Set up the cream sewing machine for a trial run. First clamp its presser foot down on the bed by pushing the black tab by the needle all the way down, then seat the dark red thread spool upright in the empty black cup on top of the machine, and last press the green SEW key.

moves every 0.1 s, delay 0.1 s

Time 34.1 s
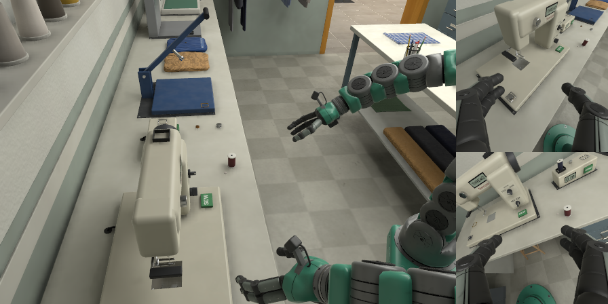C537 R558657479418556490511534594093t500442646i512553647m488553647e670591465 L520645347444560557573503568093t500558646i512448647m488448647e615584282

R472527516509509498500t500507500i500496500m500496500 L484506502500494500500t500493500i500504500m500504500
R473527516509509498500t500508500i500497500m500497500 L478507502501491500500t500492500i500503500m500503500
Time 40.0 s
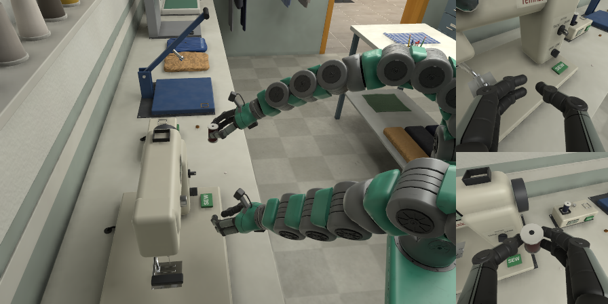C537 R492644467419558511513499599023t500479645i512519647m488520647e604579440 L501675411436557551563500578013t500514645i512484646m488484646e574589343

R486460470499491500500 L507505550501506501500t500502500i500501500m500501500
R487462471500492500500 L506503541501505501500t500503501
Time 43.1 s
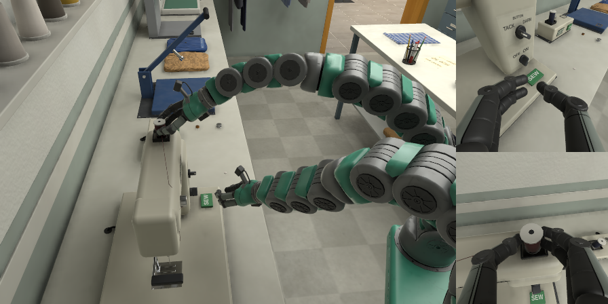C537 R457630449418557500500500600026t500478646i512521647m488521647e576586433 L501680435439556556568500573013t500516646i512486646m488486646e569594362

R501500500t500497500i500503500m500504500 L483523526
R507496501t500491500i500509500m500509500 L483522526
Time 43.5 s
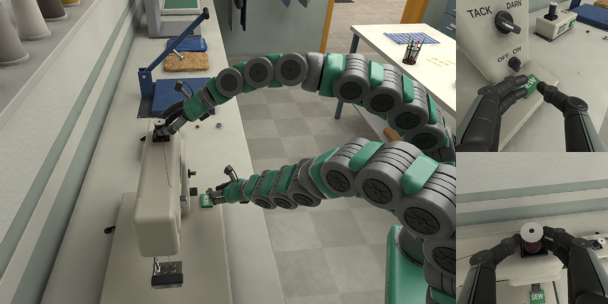C537 R459629449418557500500500600033t500474646i512524647m488525647e577585433 L494690447440557556568500573013t500516646i512486646m488486646e561603374

R532485513t500486500i500515500m500514500 L492515511
R537482517 L496511506
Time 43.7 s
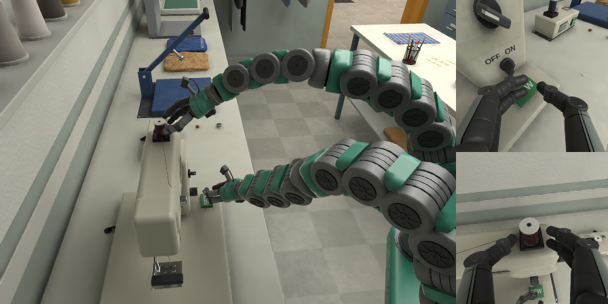C537 R464627451418557500500500600052t500465646i512534647m488534647e582582434 L491694451440557556568500573013t500516646i512486646m488486646e558607378

R539484521 L499512503
R540484523 L500512501
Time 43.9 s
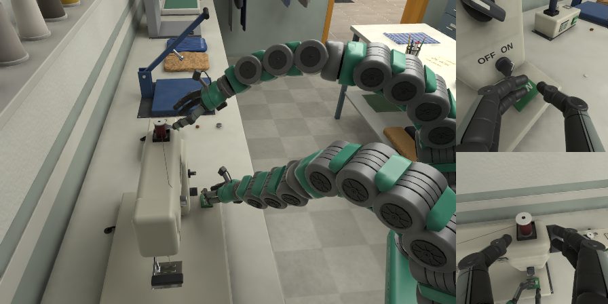C537 R472623455418557500500500600067t500457646i512542647m488541647e589578436 L490696453439556556568500573013t500516646i512486646m488486646e556609380

R539483523 L500511500
R536487521 L500507499
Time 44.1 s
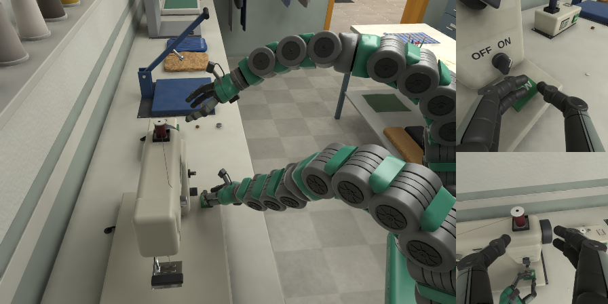C537 R483619460418557500500500600070t500456646i512543647m488543647e601573440 L490699453439556556568500573013t500516646i512486646m488486646e554612380

R533488519 L500502500
R524490514 L501495500m500499501
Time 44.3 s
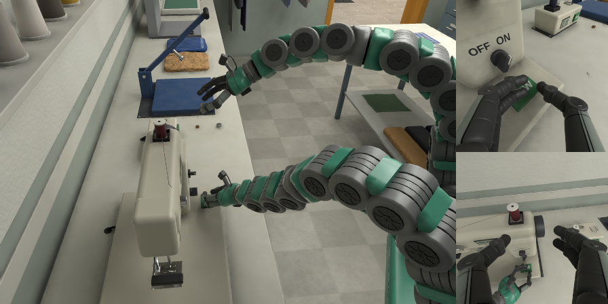C537 R489617464418557500500500600070t500456646i512543647m488543647e605572441 L490700453439556556568501573013t500516646i512486646m488486646e554612380

R515493509 L501486498t500503500i500497500m500495501
R508496505 L502480492t500508500i500491501m500489501
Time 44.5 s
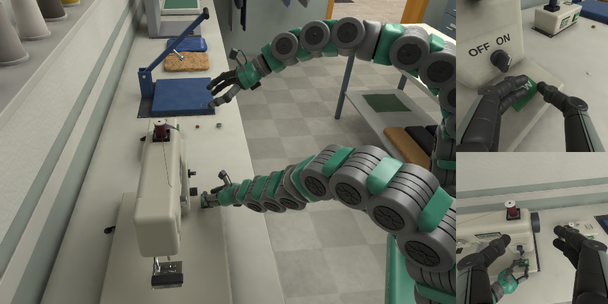C537 R495614467418557500500500600070t500456646i512543647m488543647e611570443 L490698453439556556568501573014t500516646i512486646m488485646e555610380

L505477486t500514500i500486500m500485500
L510478476t500513500i500486500m500487500
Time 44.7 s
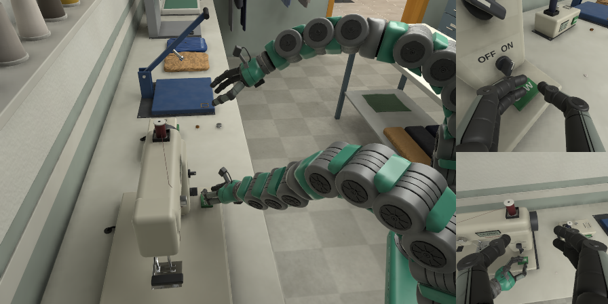C537 R496614468418557500500500600070t500456646i512543647m488543647e611570443 L490695451439556556568500573019t500519646i512483646m488482647e556608378

L513479467
L515482462
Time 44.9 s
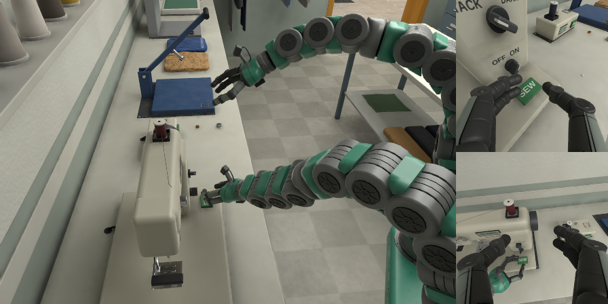C537 R496614468418557500500500600070t500456646i512543647m488543647e611569443 L492690447439556556568500573037t500528646i512474647m488473647e559604373

L515480461
L514482463
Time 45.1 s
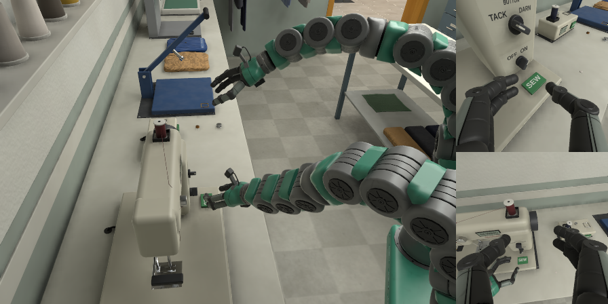C537 R496614468418557500500500600070t500456646i512543647m488543647e611569443 L495686439439555557568500573045t500531646i512470647m488469647e561600365

L513484468
L509489476
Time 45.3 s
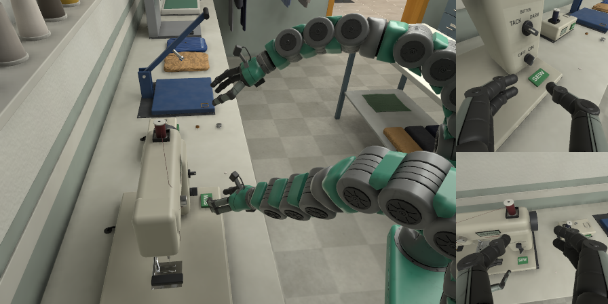C537 R496614468418557500500500600070t500456646i512543647m488543647e611569443 L499681429439556557568500573046t500532646i512469647m488469647e566594353

L506493483
L503497492
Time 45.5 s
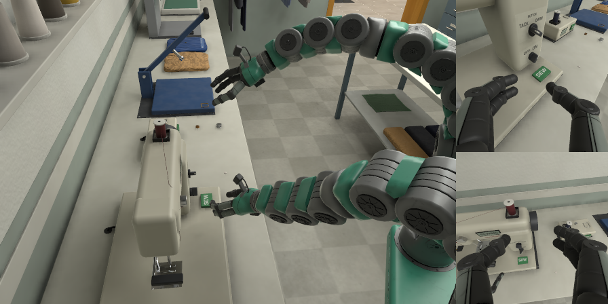C537 R496614468418557500500500600070t500456646i512543647m488543647e611569443 L501679425439556557568500573046t500532646i512469647m488469647e567593350

hold
L500500500
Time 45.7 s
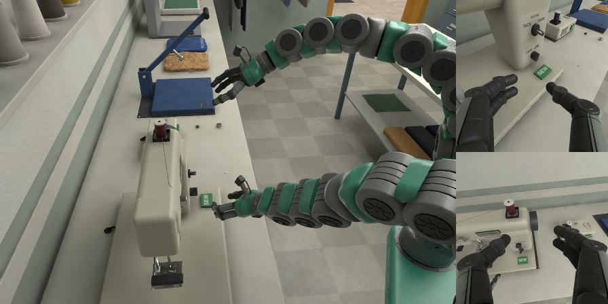C537 R496614468418557500500500600070t500456646i512543647m488543647e611569443 L501678423439556556568500573046t500532646i512469647m488469647e568592348

hold
hold
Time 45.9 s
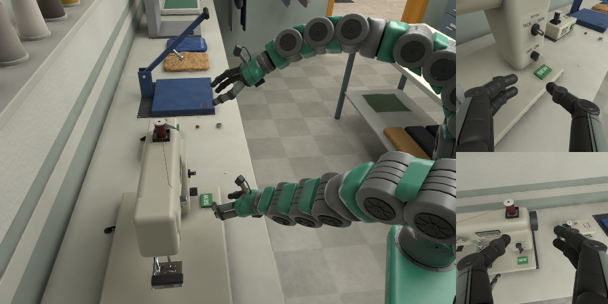C537 R496614468418557500500500600070t500456646i512543647m488543647e611569443 L501678423439556556568500573046t500532646i512469647m488469647e568592348

hold
hold
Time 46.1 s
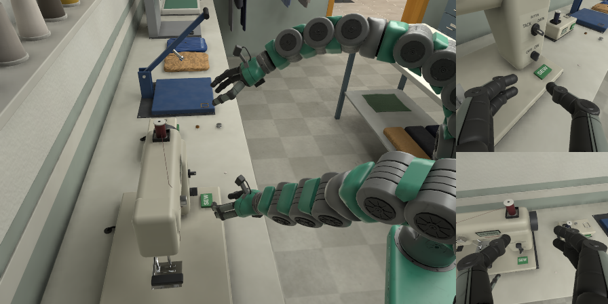C537 R496614468418557500500500600070t500456646i512543647m488543647e611569443 L501678423439556556568500573046t500532646i512469647m488469647e568592349

hold
hold
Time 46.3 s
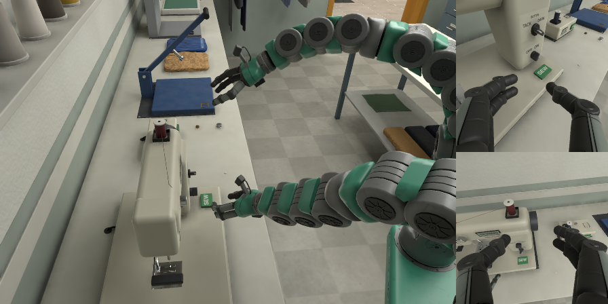C537 R496614468418557500500500600070t500456646i512543647m488543647e611569443 L501678423439556556568500573046t500532646i512469647m488469647e568592349

hold
hold
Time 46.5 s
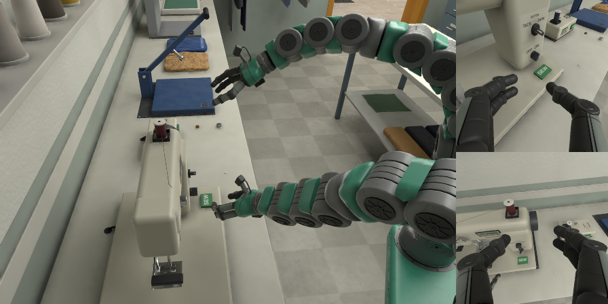C537 R496614468418557500500500600070t500456646i512543647m488543647e611569443 L501678423439556556568500573046t500532646i512469647m488469647e568592349

hold
hold
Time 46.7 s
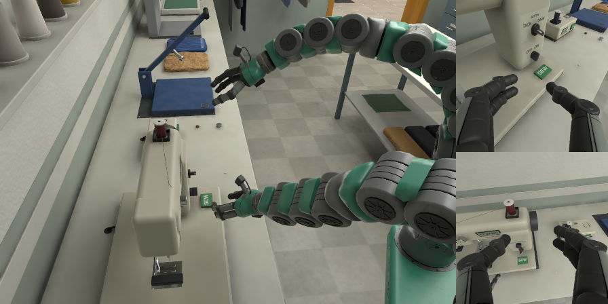C537 R496614468418557500500500600070t500456646i512543647m488543647e611569443 L501678423439556556568500573046t500532646i512469647m488469647e568592349

hold
hold
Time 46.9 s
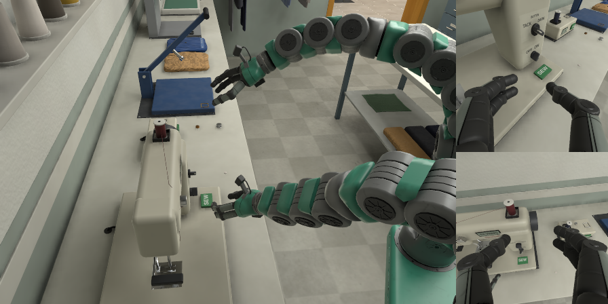C537 R496614468418557500500500600070t500456646i512543647m488543647e611569443 L501678423439556556568500573046t500532646i512469647m488469647e568592349

hold
hold
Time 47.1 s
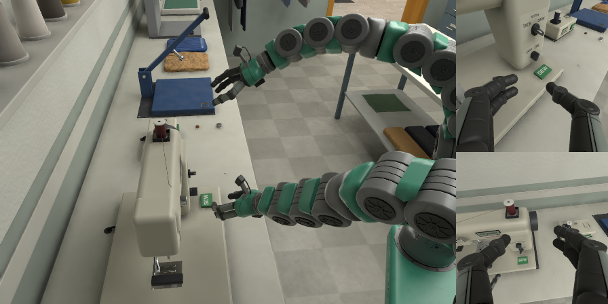C537 R496614468418557500500500600070t500456646i512543647m488543647e611569443 L501678423439556556568500573046t500532646i512469647m488469647e568592349

hold
hold
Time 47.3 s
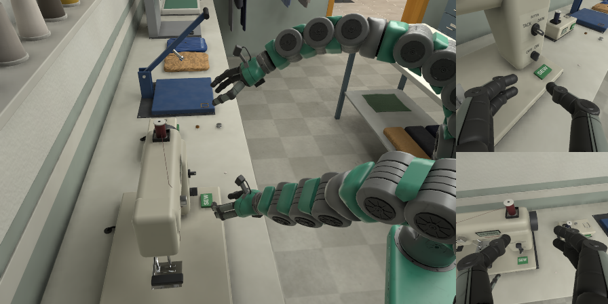C537 R496614468418557500500500600070t500456646i512543647m488543647e611569443 L501678423439556556568500573046t500532646i512469647m488469647e568592349

hold
hold
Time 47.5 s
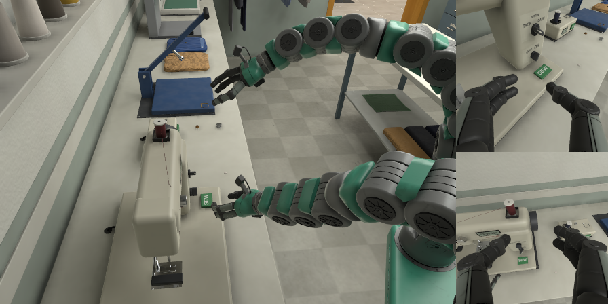C537 R496614468418557500500500600070t500456646i512543647m488543647e611569443 L501678423439556556568500573046t500532646i512469647m488469647e568592349

hold
hold
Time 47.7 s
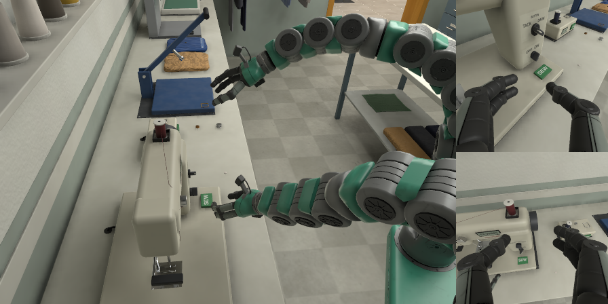C537 R496614468418557500500500600070t500456646i512543647m488543647e611569443 L501678423439556556568500573046t500532646i512469647m488469647e568592349

hold
hold
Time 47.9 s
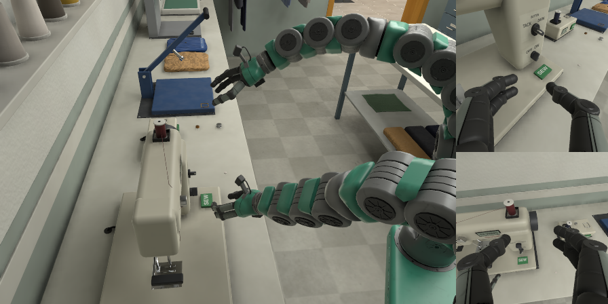C537 R496614468418557500500500600070t500456646i512543647m488543647e611569443 L501678423439556556568500573046t500532646i512469647m488469647e568592349

hold
hold
